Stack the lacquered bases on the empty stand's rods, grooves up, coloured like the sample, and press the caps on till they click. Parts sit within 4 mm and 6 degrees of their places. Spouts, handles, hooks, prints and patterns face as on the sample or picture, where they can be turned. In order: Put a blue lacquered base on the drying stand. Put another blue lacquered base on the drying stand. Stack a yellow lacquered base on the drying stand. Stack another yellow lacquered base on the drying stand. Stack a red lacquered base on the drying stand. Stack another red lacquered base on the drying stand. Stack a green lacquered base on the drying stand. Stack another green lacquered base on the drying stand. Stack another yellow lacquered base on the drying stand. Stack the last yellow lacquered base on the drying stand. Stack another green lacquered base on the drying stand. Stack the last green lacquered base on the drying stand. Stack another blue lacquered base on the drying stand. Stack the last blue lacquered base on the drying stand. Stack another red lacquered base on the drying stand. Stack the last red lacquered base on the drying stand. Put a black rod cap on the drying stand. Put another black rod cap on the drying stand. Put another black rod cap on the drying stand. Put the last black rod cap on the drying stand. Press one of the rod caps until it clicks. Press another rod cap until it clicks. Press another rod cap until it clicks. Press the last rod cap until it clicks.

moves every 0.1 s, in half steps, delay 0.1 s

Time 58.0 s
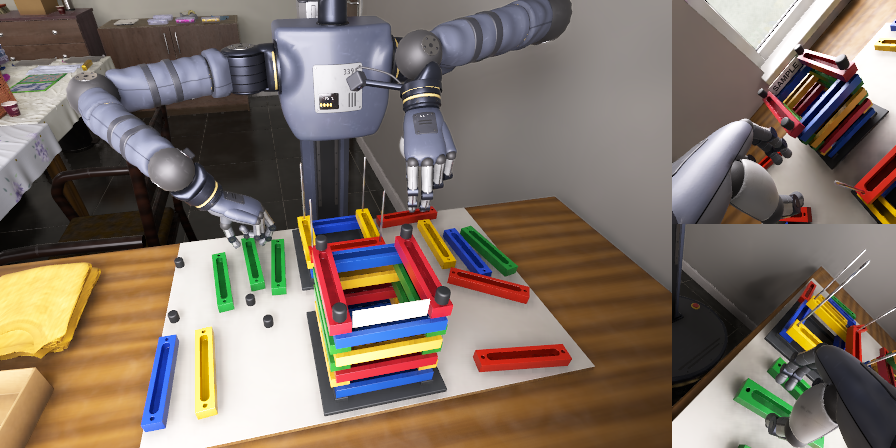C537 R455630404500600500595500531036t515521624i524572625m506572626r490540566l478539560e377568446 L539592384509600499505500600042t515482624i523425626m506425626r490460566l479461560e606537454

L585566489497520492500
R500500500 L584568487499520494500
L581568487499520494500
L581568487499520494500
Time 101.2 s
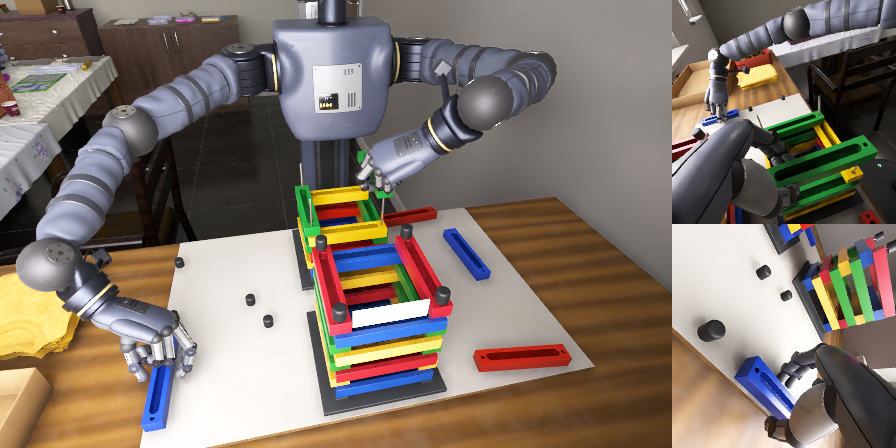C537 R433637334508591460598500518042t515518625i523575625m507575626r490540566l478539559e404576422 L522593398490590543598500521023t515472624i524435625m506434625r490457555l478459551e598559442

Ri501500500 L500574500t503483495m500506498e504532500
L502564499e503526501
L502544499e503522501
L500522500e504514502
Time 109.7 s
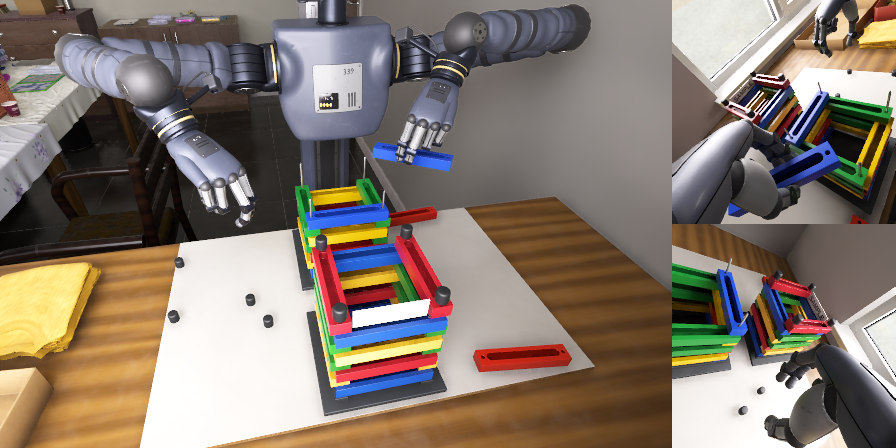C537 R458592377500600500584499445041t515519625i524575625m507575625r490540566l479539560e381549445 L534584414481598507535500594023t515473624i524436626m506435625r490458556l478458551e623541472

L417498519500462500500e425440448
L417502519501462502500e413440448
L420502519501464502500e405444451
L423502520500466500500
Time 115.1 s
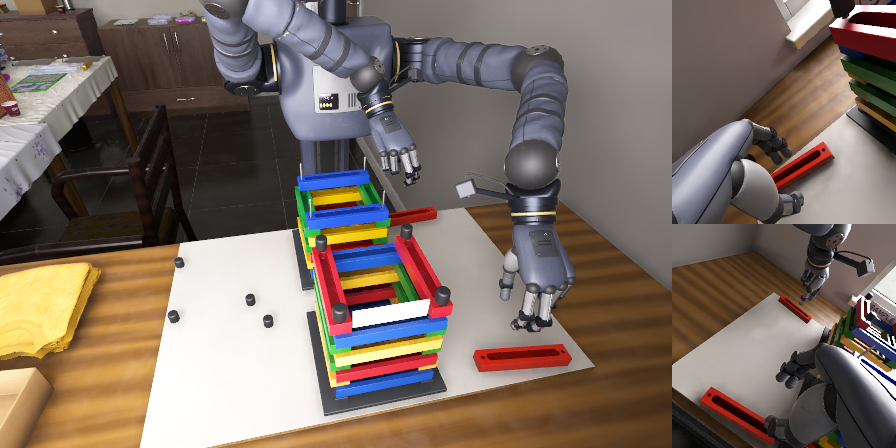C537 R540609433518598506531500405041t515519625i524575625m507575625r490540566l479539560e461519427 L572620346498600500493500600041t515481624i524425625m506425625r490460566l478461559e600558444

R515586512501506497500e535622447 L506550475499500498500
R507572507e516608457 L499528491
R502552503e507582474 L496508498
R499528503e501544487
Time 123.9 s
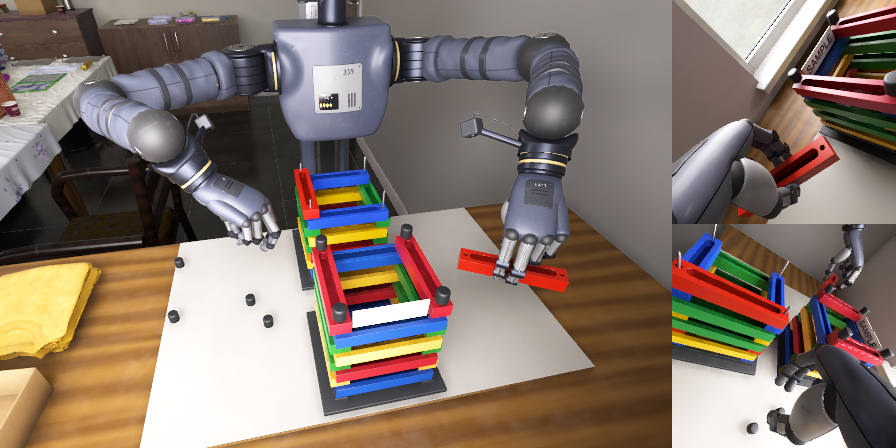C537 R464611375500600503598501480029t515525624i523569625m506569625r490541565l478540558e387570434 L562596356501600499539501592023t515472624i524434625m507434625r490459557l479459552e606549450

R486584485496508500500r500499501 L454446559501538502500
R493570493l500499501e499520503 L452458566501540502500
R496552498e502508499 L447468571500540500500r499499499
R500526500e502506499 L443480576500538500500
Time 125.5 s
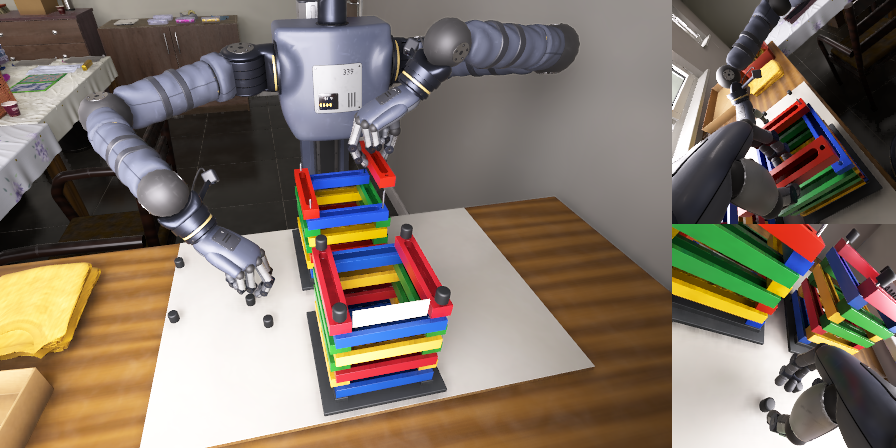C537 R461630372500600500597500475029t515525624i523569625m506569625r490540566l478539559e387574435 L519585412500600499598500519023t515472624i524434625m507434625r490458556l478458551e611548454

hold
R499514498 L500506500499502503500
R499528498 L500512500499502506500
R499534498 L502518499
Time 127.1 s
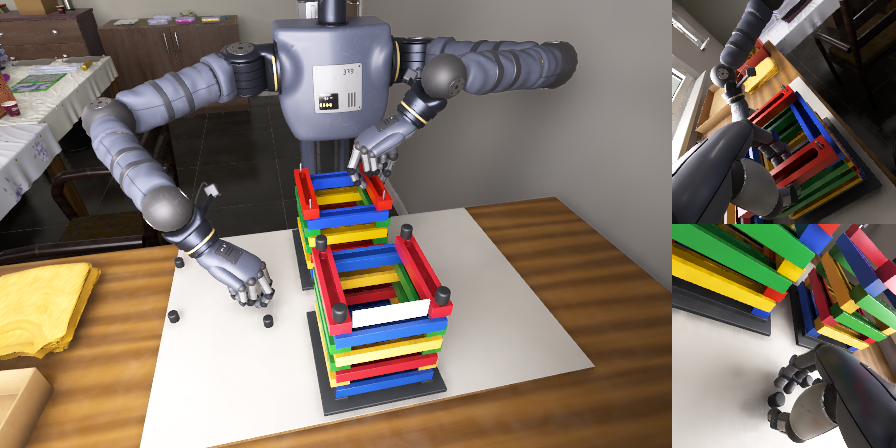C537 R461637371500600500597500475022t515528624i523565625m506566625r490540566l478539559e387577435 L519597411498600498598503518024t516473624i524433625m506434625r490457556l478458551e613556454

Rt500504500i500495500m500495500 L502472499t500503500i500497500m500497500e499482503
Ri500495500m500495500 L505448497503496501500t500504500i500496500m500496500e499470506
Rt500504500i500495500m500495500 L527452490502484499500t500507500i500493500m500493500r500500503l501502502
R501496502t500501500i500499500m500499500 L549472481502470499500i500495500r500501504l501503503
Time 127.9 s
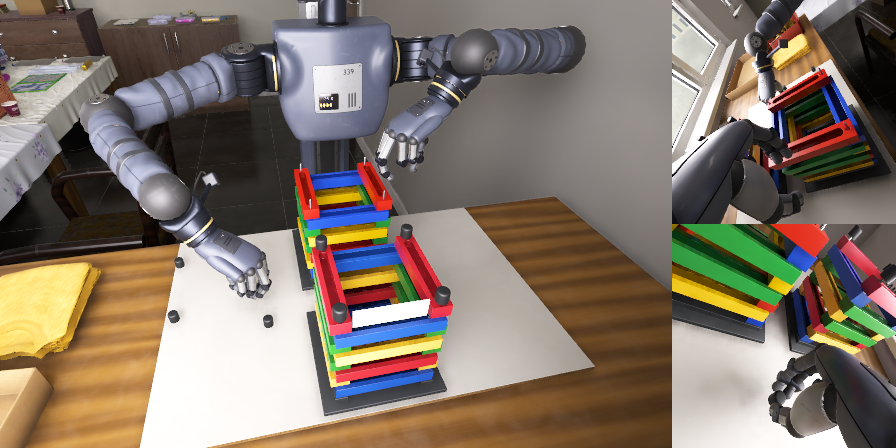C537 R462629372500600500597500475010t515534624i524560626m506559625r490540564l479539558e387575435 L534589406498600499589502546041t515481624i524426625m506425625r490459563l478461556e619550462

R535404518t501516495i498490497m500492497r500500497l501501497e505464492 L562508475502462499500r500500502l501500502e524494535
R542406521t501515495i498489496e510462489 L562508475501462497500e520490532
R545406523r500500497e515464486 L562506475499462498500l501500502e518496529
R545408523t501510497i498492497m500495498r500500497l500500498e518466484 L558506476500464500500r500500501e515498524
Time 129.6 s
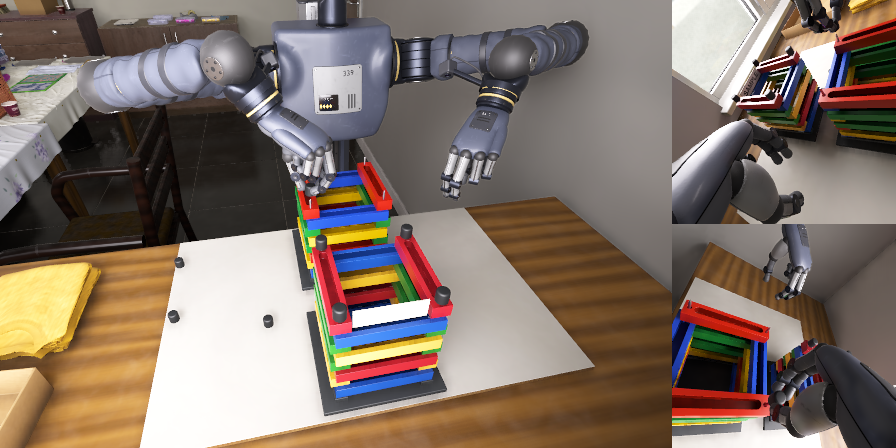C537 R491585387500600500597500475010t515534624i524559625m506558625r490543556l478542550e399556426 L557592396499600500557500582041t515481624i524426625m506425625r490459566l479461559e626550473

R496506498
R498504501
R498506501
R500510500
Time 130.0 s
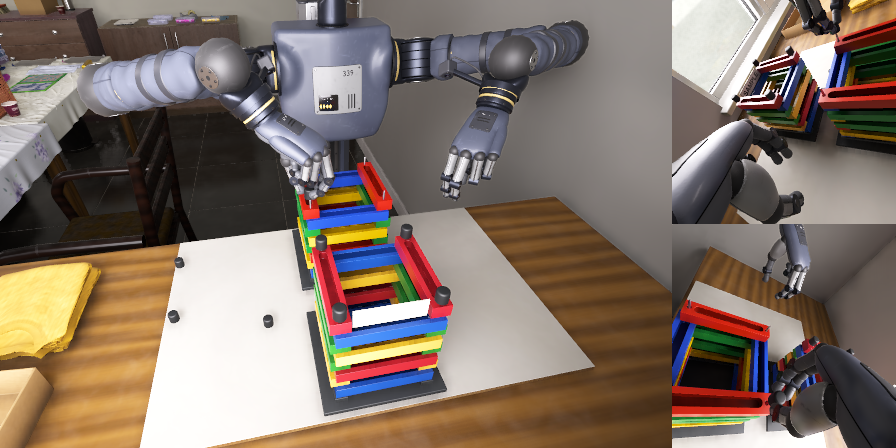C537 R490586386502600503597499475010t515534624i524559625m506558625r490543556l478542550e398558426 L556592396499600500557500582041t515481624i524426625m506425625r490459566l479461559e626550473

R500514500
R500516500
R500510500
hold
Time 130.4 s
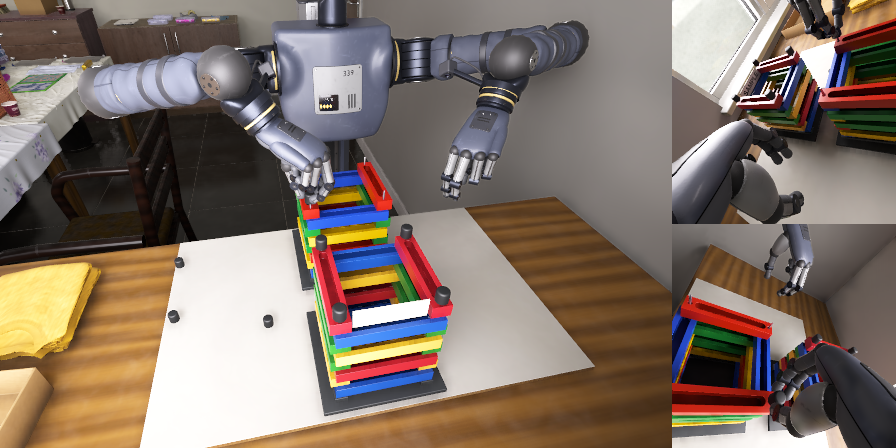C537 R490589386502600503597499475010t515534624i524559625m506558625r490543556l478542550e398559426 L557592396499600500557500582041t515481624i524426625m506425625r490459566l479461559e626550473

hold
Rt501509497i499494498m500497499
R500500500502500499500t500503499i500498499m500499499
Rt500499500i500501500m500501500
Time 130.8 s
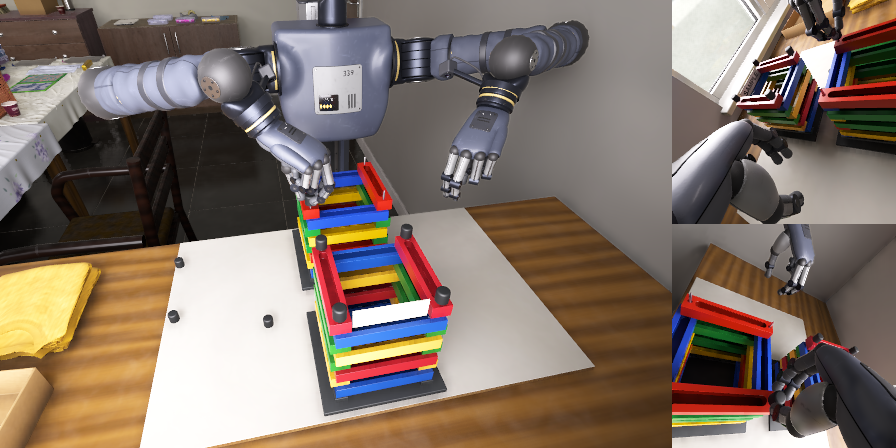C537 R490590386502600503597499475010t515534624i524559625m506558625r490543556l478542550e398559426 L557592396499600500557500582041t515481624i524426625m506425625r490459566l479461559e626550473

R500496500t500498500i500502500m500502500
R499476503t500497500i500503500m500504500
R496456498498500501500t500496500i500504500m500504500
R481456474t500492500i500508500m500510500r500498504l501498502e504476500
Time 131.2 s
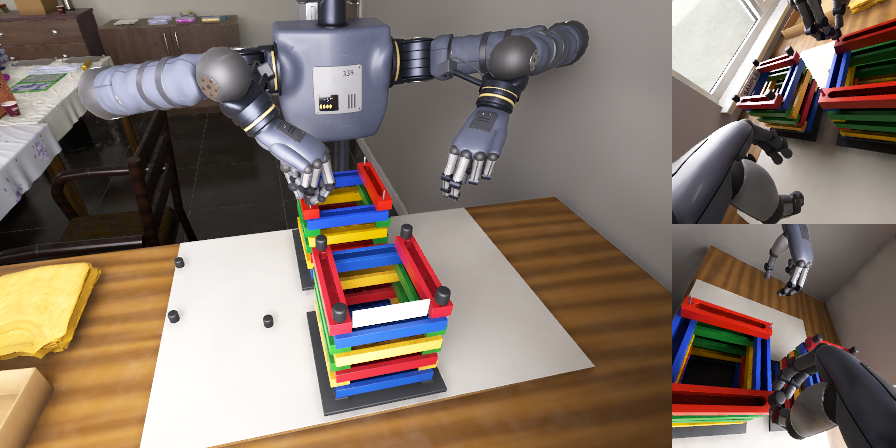C537 R490588386502600504597499475014t515531624i524562625m506560625r490543556l478542550e398559426 L557592396499600500557500582041t515481624i524426625m506425625r490459566l479461559e626550473

R465472449t500494500m500508500r500499504l500498505
R453504433498500501500r500498507l500499504
R451538429r500500504l500499506
R457560435
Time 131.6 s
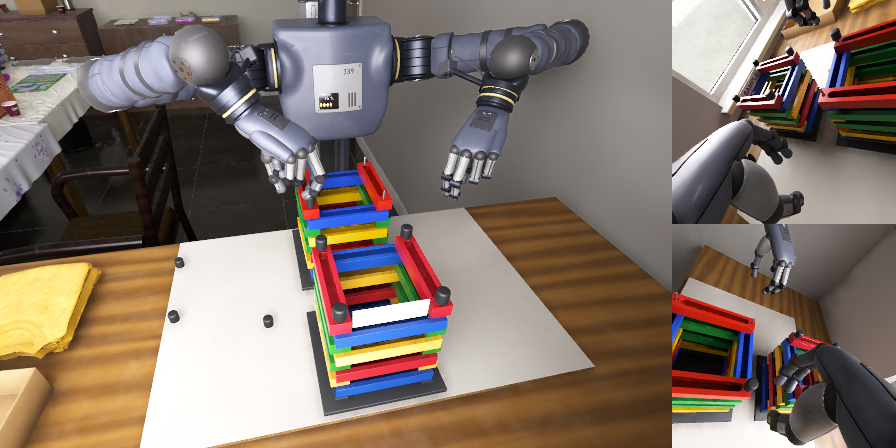C537 R482584375501600502597499475030t515525624i524569625m506569625r490541561l478540555e399558425 L557592396499600500557500582041t515481624i524426625m506425625r490459566l479461559e626549473

R464572447498500501500r500500502l501499504
R473582460497500502500r500500502l501500502
R478590469r500500502e495532503
R482594476r500500502
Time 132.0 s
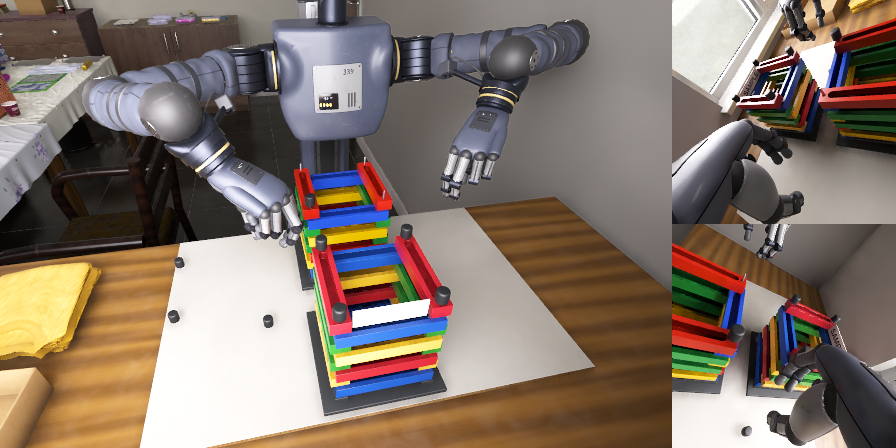C537 R476597365501600502597500475030t515524624i524570625m506569625r490541564l479539559e399564424 L557592396499600500557500582041t515481624i524426625m506425625r490459566l479461559e626549473

R486596481498500501500
R488596484r500499501
R490590485497500499500
R494572490
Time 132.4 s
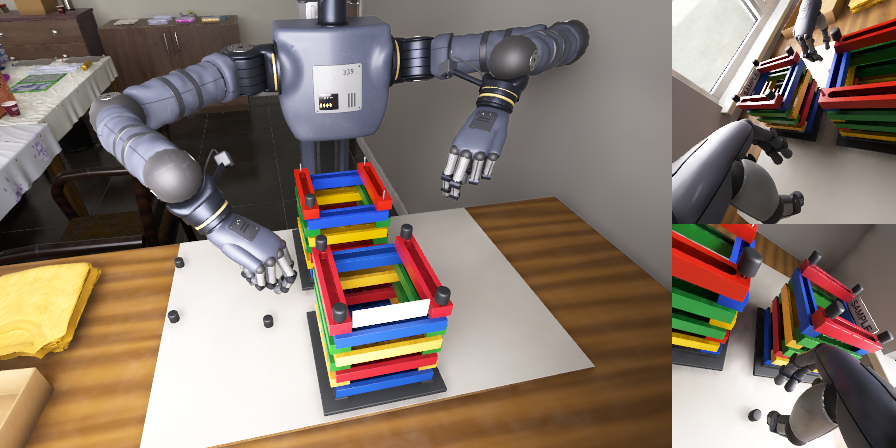C537 R472618361500600501597500476030t515524624i524570625m506570625r490541566l479539559e399572425 L557592396499600500557500582041t515481624i524426625m506425625r490459566l479461559e626549473

R498550497498502501500e501514502
R500524500
R501506502
hold
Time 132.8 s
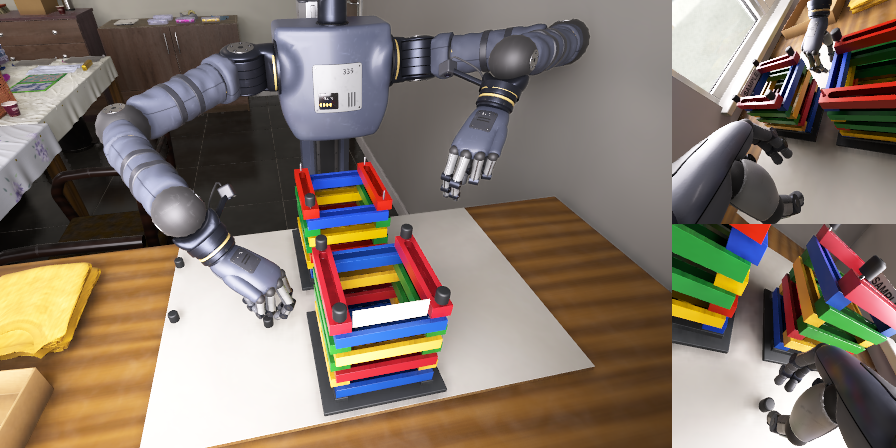C537 R471630359500600500597500475030t515524624i524570625m506570625r490540566l479539559e399576425 L557592396499600500557500582041t515481624i524426625m506425625r490459566l479461559e627549473

hold
R499514498
R499528498
R500534500
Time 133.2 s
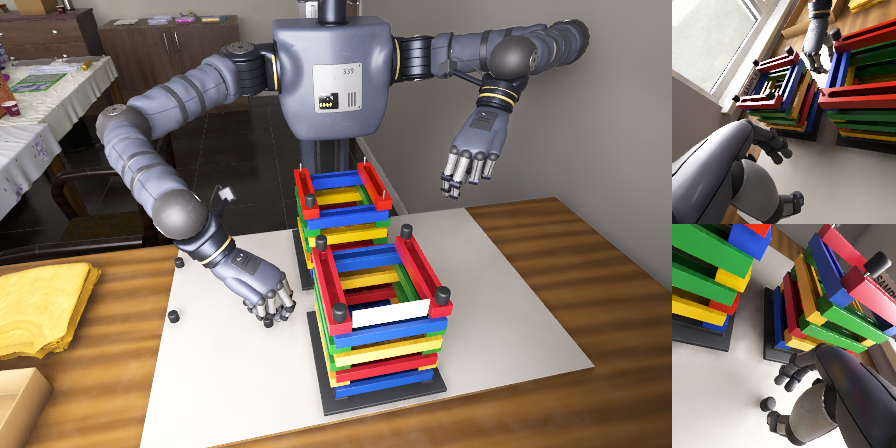C537 R471632359500600500597500475030t515524624i524570625m506570625r490540566l479539559e399577425 L557592396499600500557500582041t515481624i524426625m506425625r490459566l479461559e626549473

R500528500
R500516500
hold
hold
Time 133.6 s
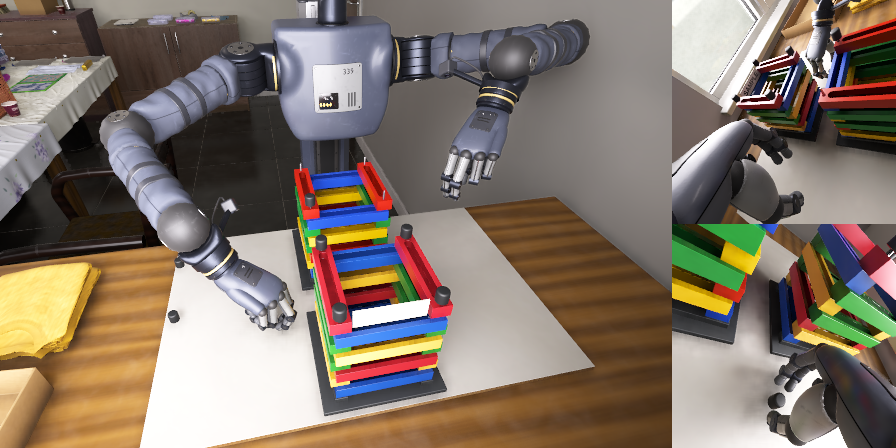C537 R471637359500600500597500475030t515524624i524570625m506570625r490540566l479539559e400579425 L557592396499600500557500582041t515481624i524426625m506425625r490459566l479461559e627549473

hold
Rt500505500i500494500m500496500
hold
Ri500494500m500496500
Rt500504500i499494500m500496500
Rt500504500i500494500m500496500
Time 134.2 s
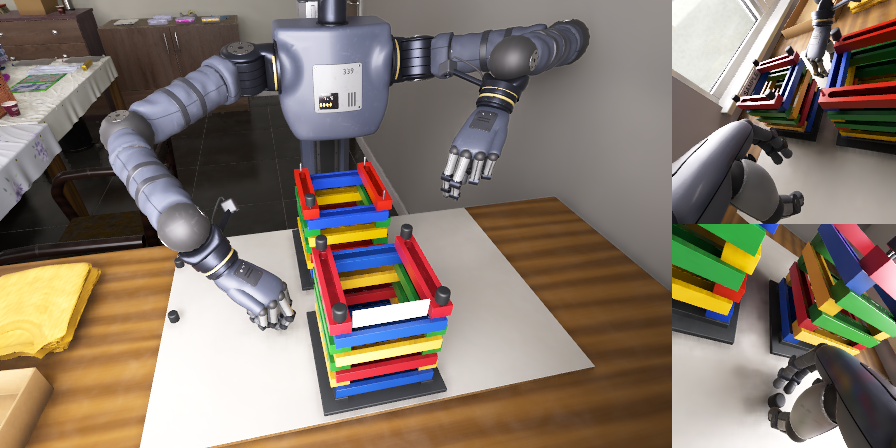C537 R471637359500600500597500475020t515529624i524563626m506565625r490540566l479539559e400579425 L557592396499600500557500582041t515481624i524426625m506425625r490459566l479461559e627549473

Ri500494500m500496500
Rt500504500i500495499m500496500
R500496500t500499500i500499499m500496500
R500472500m500496501
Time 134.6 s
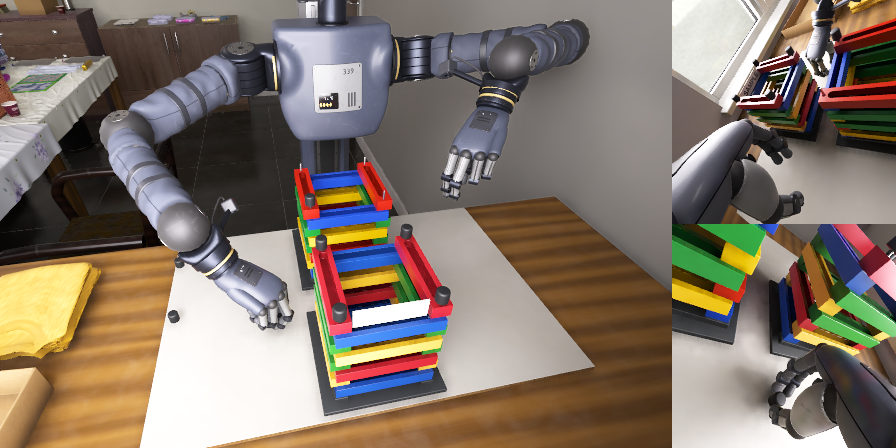C537 R471636359500600500597500475013t514531625i524558626m506560625r490540566l479539559e400579425 L557592396499600500557500582041t515481624i524426625m506425625r490459566l479461559e627549473

R501442502t501502500i499499500m500501500
R505414504t501510498i499496499m500499499r500500499l500500499e493460500
R509398506t502515496i498493498m500497497r500500497l501500497e496454498
R511390507t501513496i499492498m500495498e499454498
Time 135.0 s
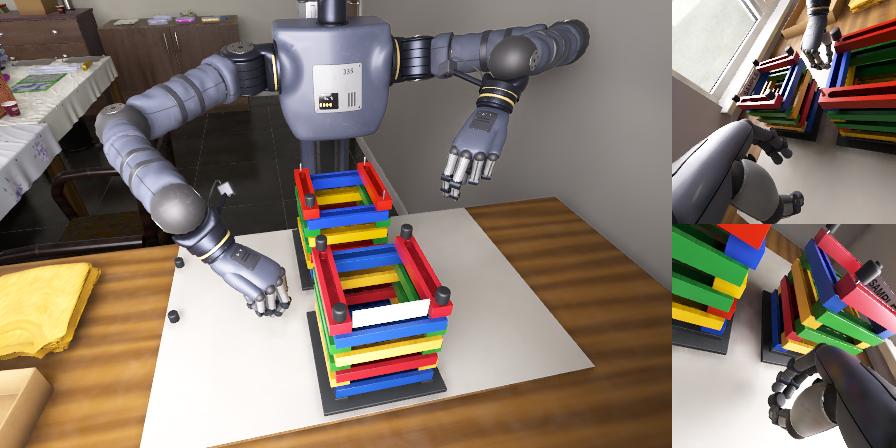C537 R472623359500600500597500475011t515533624i524559626m506560625r490540565l479539559e399572425 L557592396499600500557500582041t515481624i524426625m506425625r490459566l479461559e626549473

R513390509r500500497e503456493
R515392509500498500500i499491497r500500497l501500497e508456495
R519394512i498492497m500494498e511454495
R529396520r500500497
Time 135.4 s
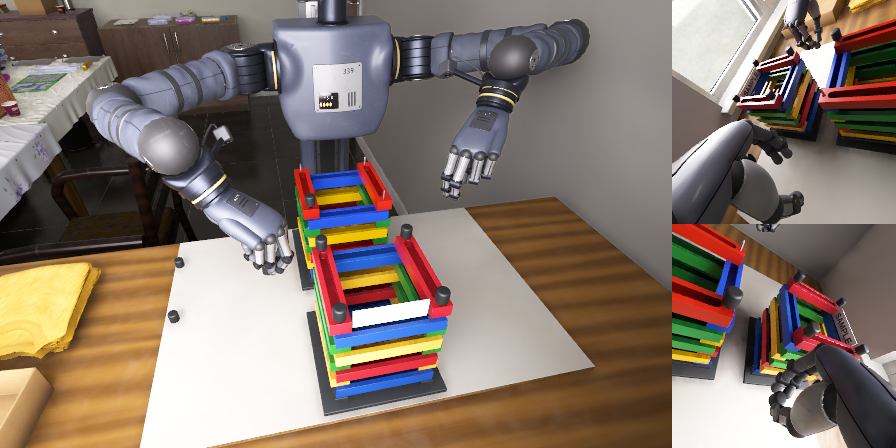C537 R475599361500600499597500475010t514534624i525557626m506559625r490540561l479539555e400562423 L557592396499600500557500582041t515481624i524426625m506425625r490459566l479461559e626549473

R543406527m499495498r500501497l500500498
R563426541
R577452551
R585478557r500501498l500501499e528478487
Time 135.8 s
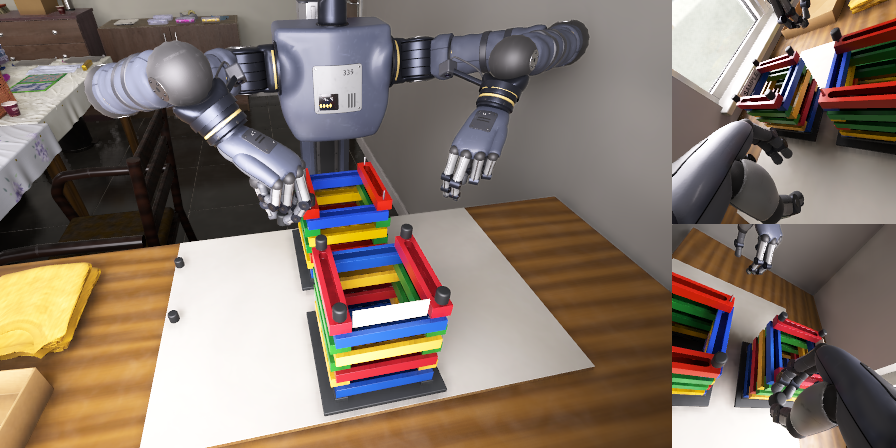C537 R486581368500600500597500475010t514533624i524557626m506559625r490541558l479539553e406555421 L557592396499600500557500582041t515481624i524426625m506425625r490459566l479461559e626550473

R591496559e532478487
R592508560
R592512560r500501499l500501499
R589516560
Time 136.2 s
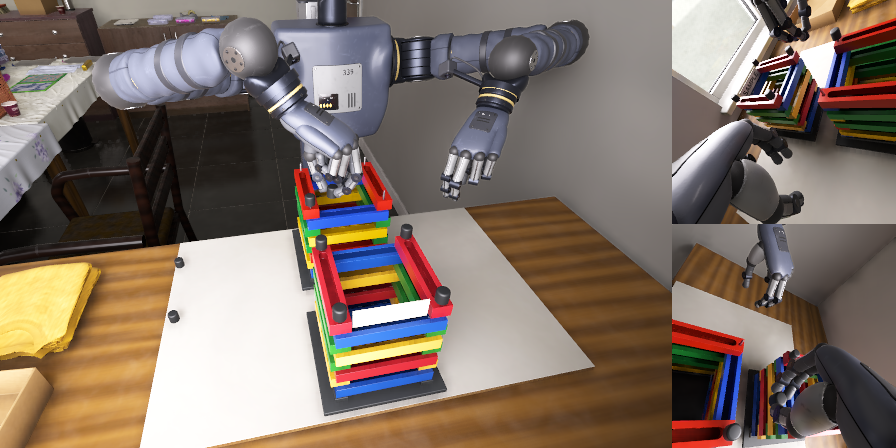C537 R503580379500600500597500475010t514533624i524557626m506559625r490542557l479540552e411552419 L557592396499600500557500582041t515481624i524426625m506425625r490459566l479461559e626550473

R584518556
R565518544e539490487
R545516531
R522510517
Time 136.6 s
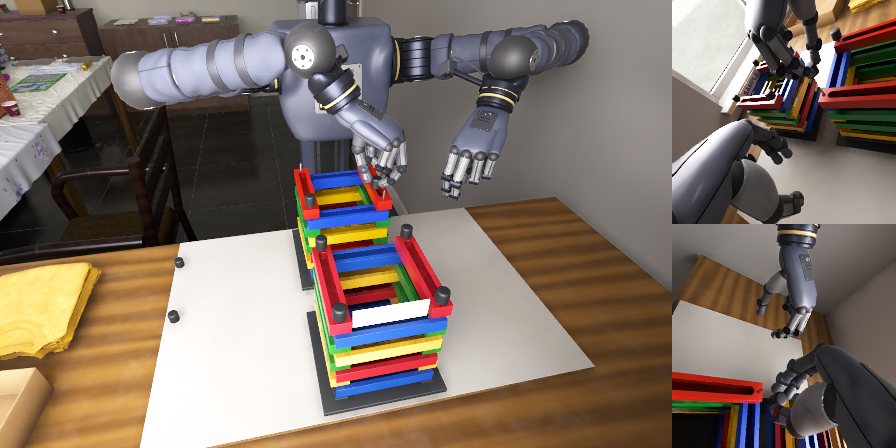C537 R521584392500600500597500475010t514533624i524557626m506559625r490542557l478541551e422550415 L557592396499600500557500582041t515481624i524426625m506425625r490459566l479461559e626549473

hold
R500500500
hold
R500500500
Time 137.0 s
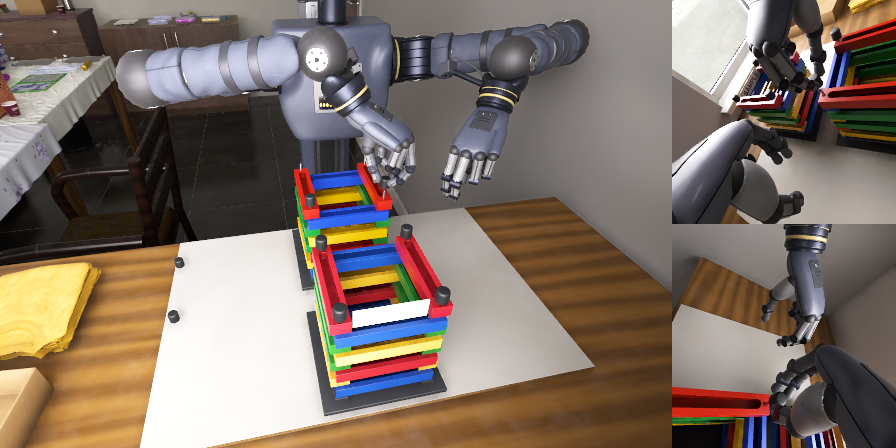C537 R523585393500600500597500475010t514533624i524557626m506559625r490542557l478541551e423550415 L557592396499600500557500582041t515481624i524426625m506425625r490459566l479461559e627549473

R500504500503500498500
R497510499506500499500
R497514499
R499514498
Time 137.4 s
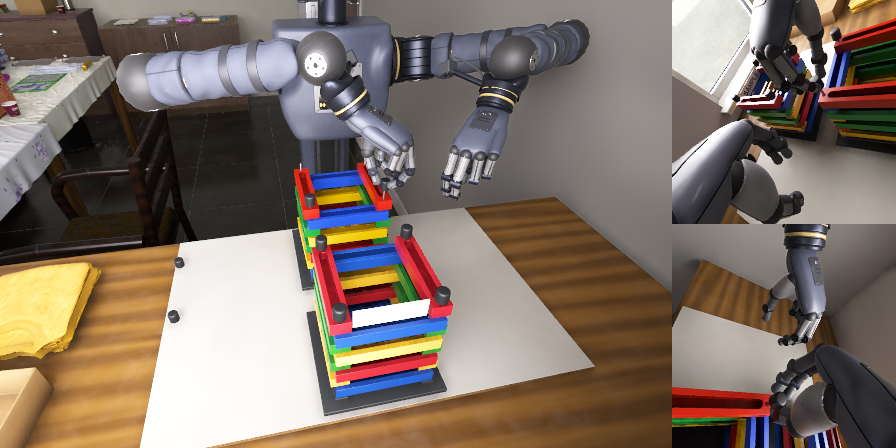C537 R523587393501600502597500475010t514533624i524557626m506559625r490542557l478541551e423552414 L557592396499600500557500582041t515481624i524426625m506425625r490459566l479461559e626549473

R500514500
R501514502
R500510500
hold
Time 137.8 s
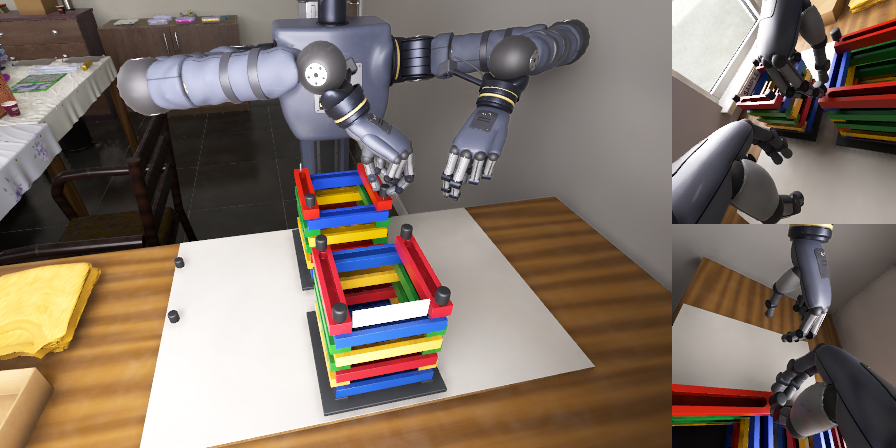C537 R523590393501600503597500475010t514533624i524557626m506559625r490542557l478541551e422553414 L557592396499600500557500582041t515481624i524426625m506425625r490459566l479461559e626549473

hold
hold
Rt501506499i499496499m500498500
R500500500502500499500t500501500i500500501m500499500
Rt500499500i500502500m500502500
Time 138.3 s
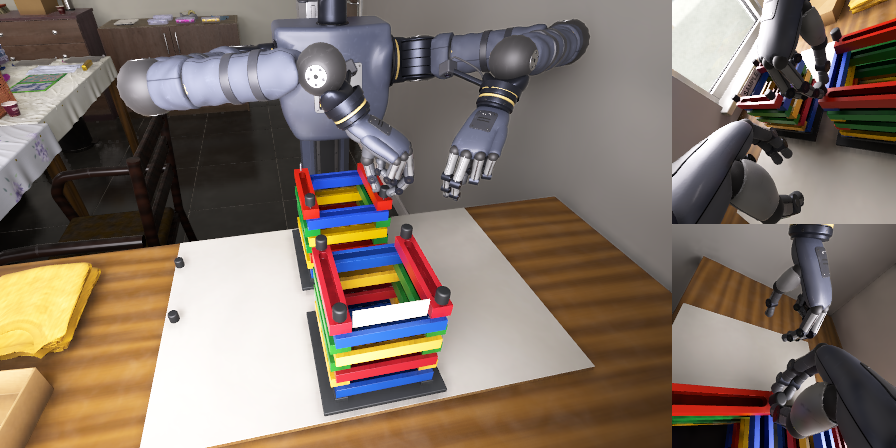C537 R523590393501600503597500475010t514533624i524558626m506559625r490542557l478541551e422553414 L557592396499600500557500582041t515481624i524426625m506425625r490459566l479461559e626549473

R500496500t500497500i500503500m500503500
R498474501t500496499i500504499m500504499
R492448503498498501500t500492500i500510500m500508500r500499502l500500502
R460444504498492501500t501494500r500499504
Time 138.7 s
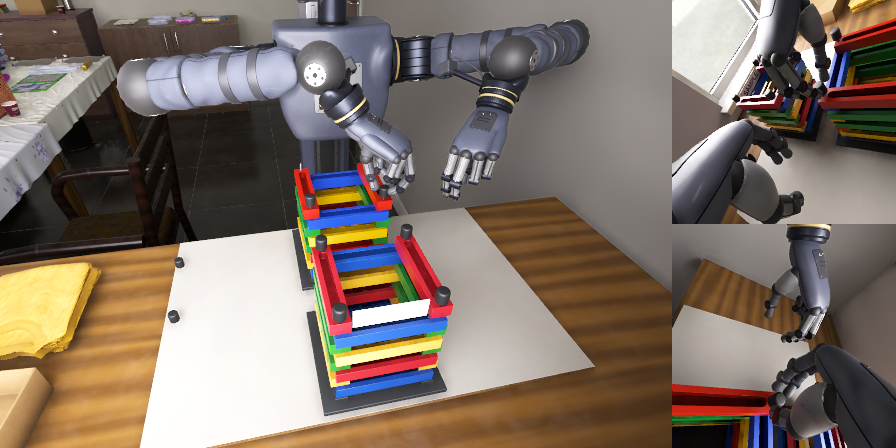C537 R523588393501600503597500475016t514530624i524561626m506562625r490542557l478541551e422553414 L557592396499600500557500582041t515481624i524426625m506425625r490459566l479461559e626549473

R425456505498486501500m500506501r500499503l500499505e441494523
R401478503500480500500r500499506l500499503e424510529
R392496504500478500500m501501500e421520533
R392512504500478500500i500500499r500499505l500500502e425526535
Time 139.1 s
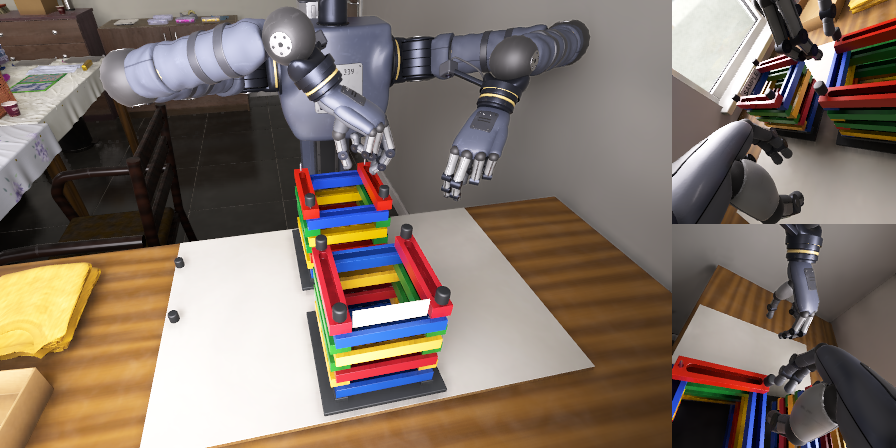C537 R506578394501600502599500487030t515524624i524569626m506569626r490541562l478540556e408552420 L557592396499600500557500582041t515481624i524426625m506425625r490459566l479461559e626549473

R394520505500476500500
R397530505501476502500
R399540504501476502500l501500502
R403548504500476500500l501499502
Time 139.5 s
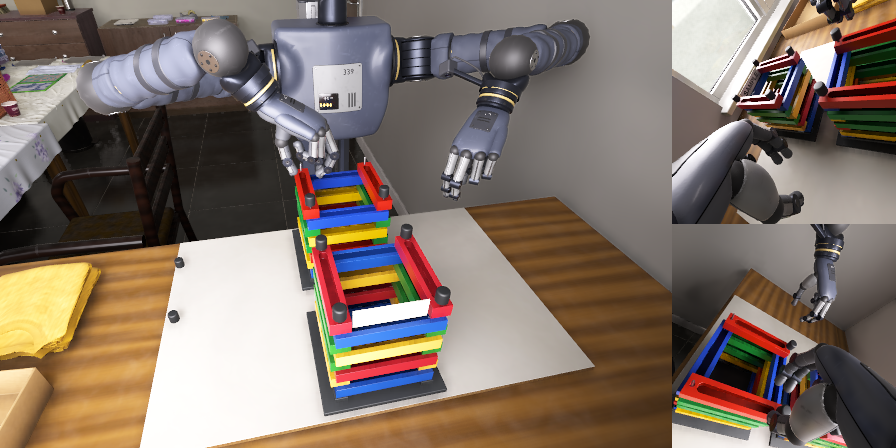C537 R486582395500600501600500502030t515524624i524569625m507569625r490540566l478540557e396558427 L557592396499600500557500582041t515481624i524426625m506425625r490459566l479461559e627549473

R406554505500478500500e447526547
R409558505499478503500
R411560504499478503500
R409560502500478500500
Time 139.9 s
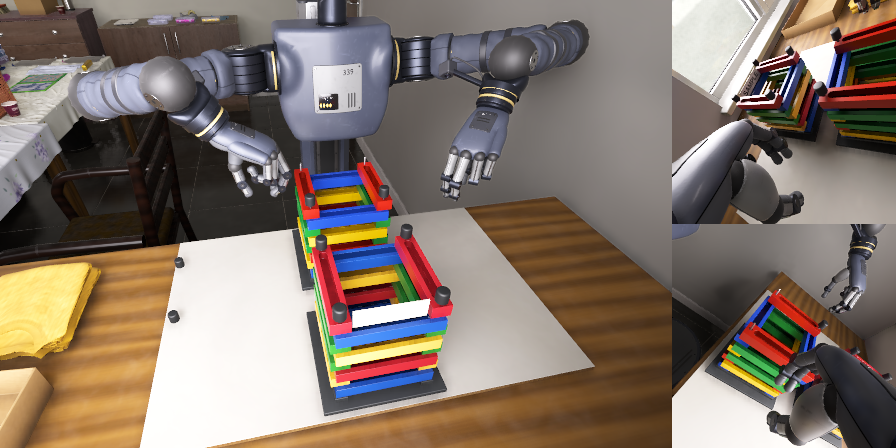C537 R466594396500600501598500519030t515524624i524569625m507569625r490540566l479539559e385564437 L557592396499600500557500582041t515481624i524426625m506425625r490459566l479461559e626550473

R408560503500478500500
R408558503500478500500
R411558504500478500500
R411560504498478501500
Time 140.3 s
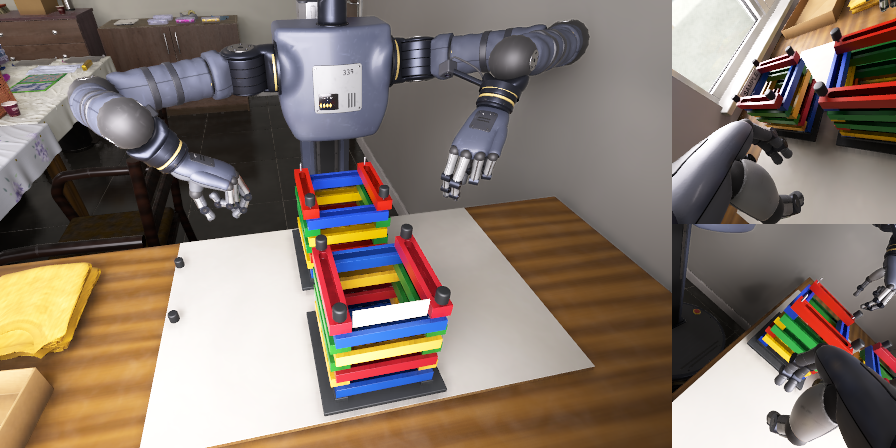C537 R446607396500600501594499534030t515524624i524569625m507569625r490540566l479539559e378569446 L557592396499600500557500582041t515481624i524426625m506425625r490459566l479461559e626549473

R411560504498478501500e484504527
R411560504498478501500e488504522
R418560504500478500500e490504518
R446558503500486500500
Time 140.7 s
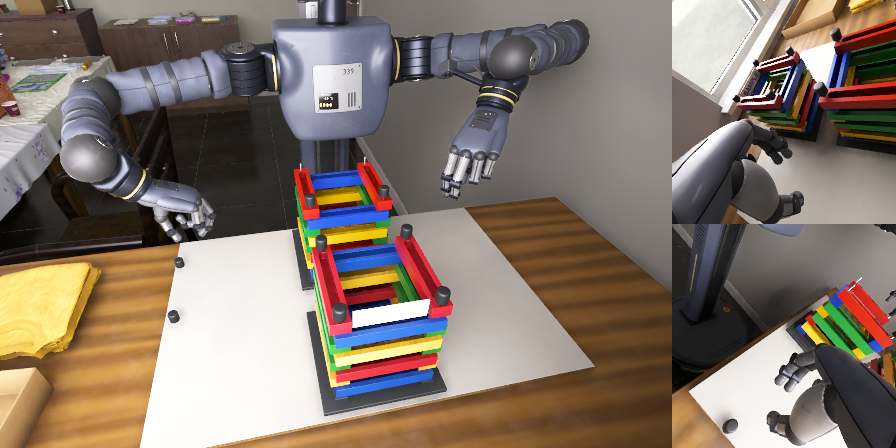C537 R424621398500600500586500551030t515524624i524569625m507569625r490540566l479539559e373571453 L557592396499600500557500582041t515481624i524426625m506425625r490459566l479461559e626549473

R474548500498494501500
R493528500499498503500
hold
hold
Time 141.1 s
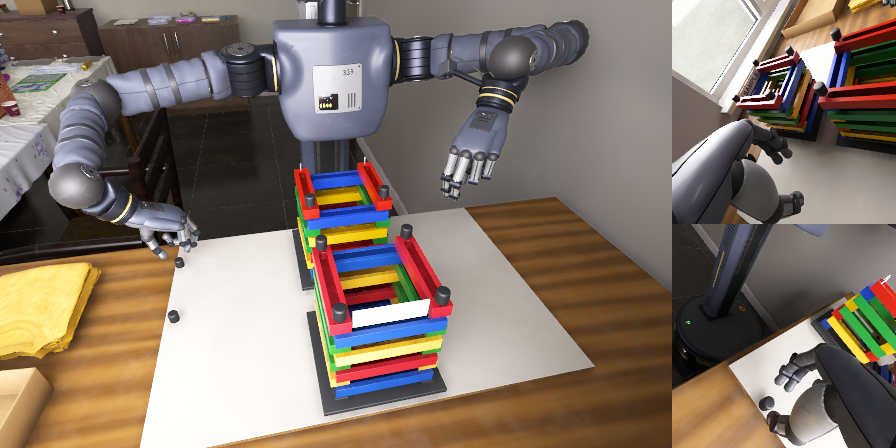C537 R419630398500600500583500555030t515524624i524569625m507569625r490540566l479539559e373572453 L557592396499600500557500582041t515481624i524426625m506425625r490459566l479461559e626549473

hold
R500500500
R500502500
R500514500
R501528497
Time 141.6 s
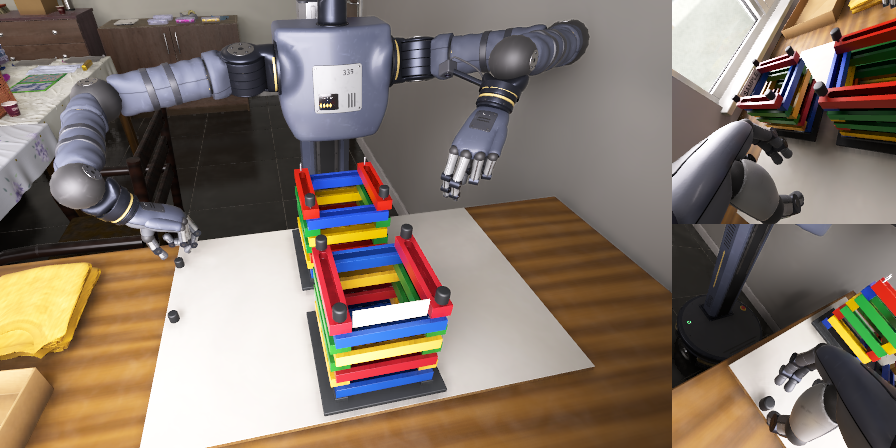C537 R419630398500600500583500555030t515524624i524569625m507569625r490540566l479539559e373572453 L557592396499600500557500582041t515481624i524426625m506425625r490459566l479461559e626549473

R501532497
R500528500
R501516502
R501506502
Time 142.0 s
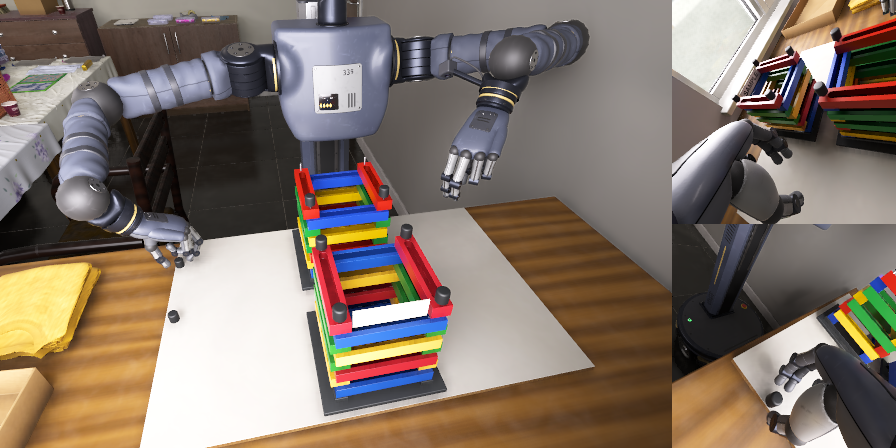C537 R419636397500600500583500555030t515524624i524569625m507569625r490540566l479539559e374574452 L557592396499600500557500582041t515481624i524426625m506425625r490459566l479461559e626549473

R500500500
hold
Rt500504500i500497500m500496500
Rt500505500i500496500m500495500
Rm500495500
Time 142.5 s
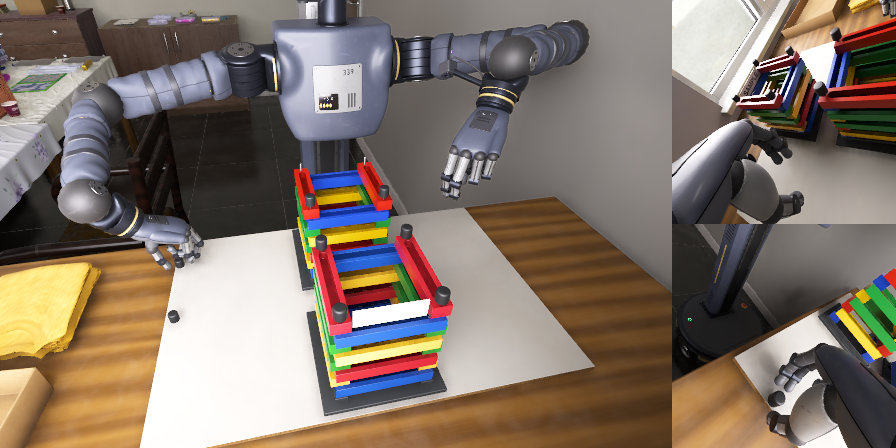C537 R419637397500600500583500555029t515525624i524569625m507568625r490540566l479539559e374574452 L557592396499600500557500582041t515481624i524426625m506425625r490459566l479461559e626549473

Rt500504500i500496500m500495500
Rt500504500i500496500m500495500
Rt500504500i500496500m500495500
Rt500504500i500496500m500495500
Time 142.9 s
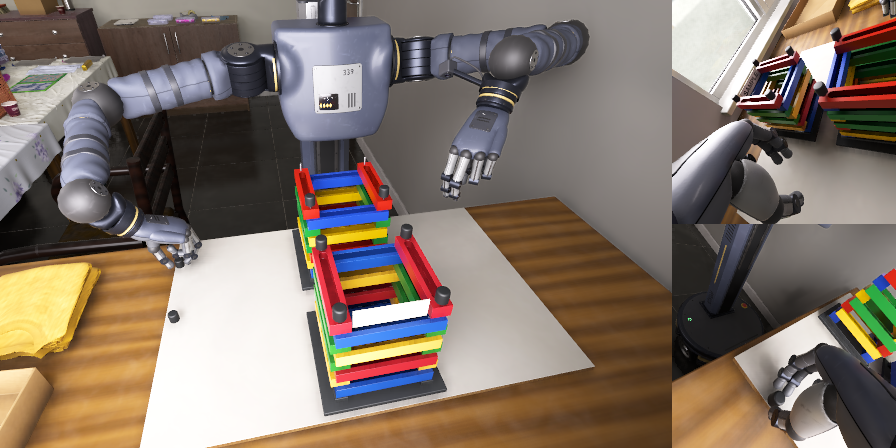C537 R419637397500600500583500555017t515530624i524564625m507562625r490540566l479539559e374574452 L557592396499600500557500582041t515481624i524426625m506425625r490459566l479461559e626549473

Rt500504500i500496500m500496500
R500496500t500499500i500496500m500499500
R500474500t500503499i499499500m500498499
R506448501t501511497i499497499m499495498r500501498l500500499
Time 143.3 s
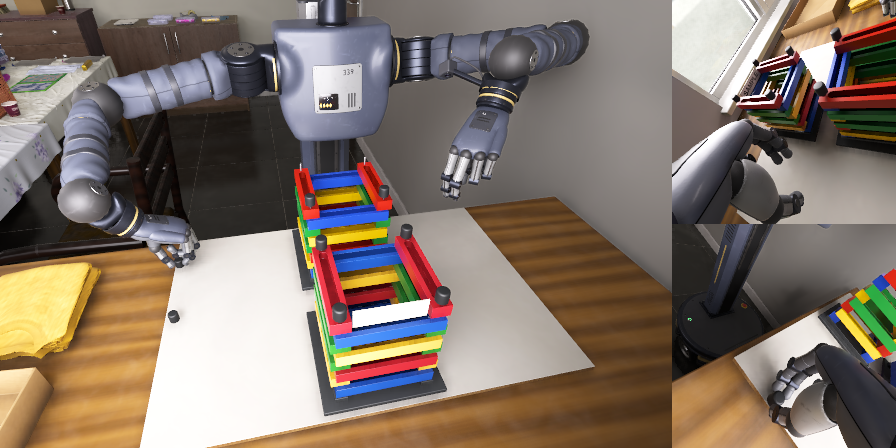C537 R419636397500600500583500555013t515531625i524560626m507558626r490540566l479539559e374574452 L557592396499600500557500582041t515481624i524426625m506425625r490459566l479461559e626549473

R527430509t502517495i498495498m499493497r500500497l501500497
R551422518t501513496i499495498m499494497
R570426525i499493498r500500497
R580434526500502500500r500500497l500500497
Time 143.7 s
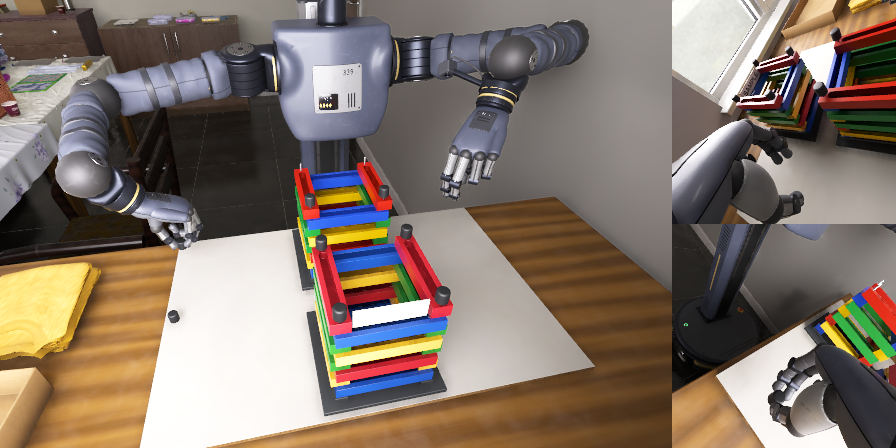C537 R424623399500600500583500555009t515534624i524561625m506557625r491540563l479539557e374572453 L556592396499600500557500582041t515481624i524426625m506425625r490459566l479461559e626549473

R584438528
R584440528502502499500t501513496m500494498r499500497e513484475
R581438527t501512497r499500497l500501498
R582438526502502499500m500495499
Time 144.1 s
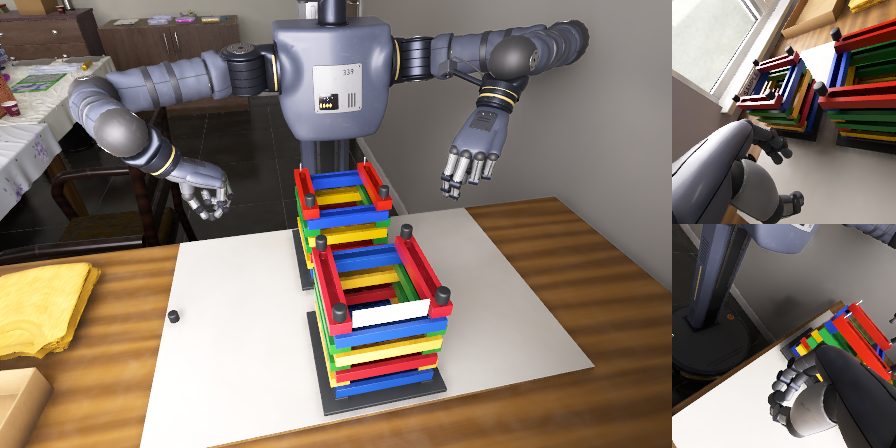C537 R442609405499600500584501554009t515534624i524560626m506557625r491540560l479539554e376569449 L557592396499600500557500582041t515481624i524426625m506425625r490459566l479461559e626549473

R584438528m500495498r500501498l500501498
R584438528499502498500t501512496
R584440528499504498500l500501499
R584442528r500501499l500501499e539472457
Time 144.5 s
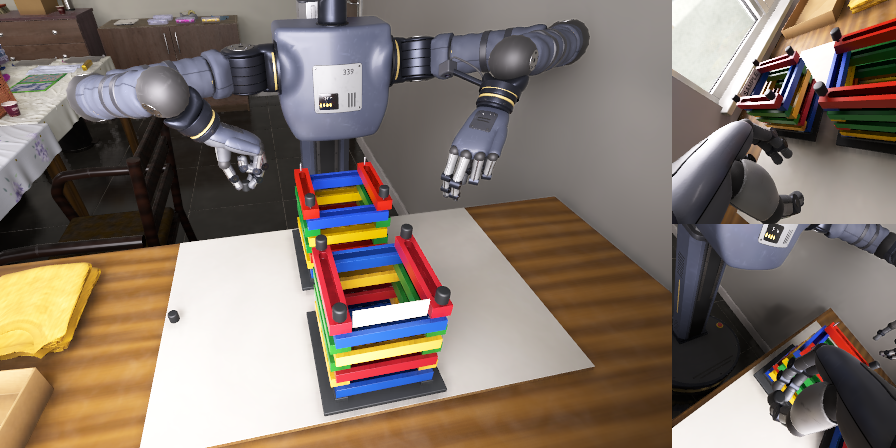C537 R460595411500600500585500553009t515534624i524560626m506557626r490541557l478540552e381566441 L557592396499600500557500582041t515481624i524426625m506425625r490459566l479461559e626549473

R585448530
R584456528502502499500
R569482523r500502499l500501500
R547506515
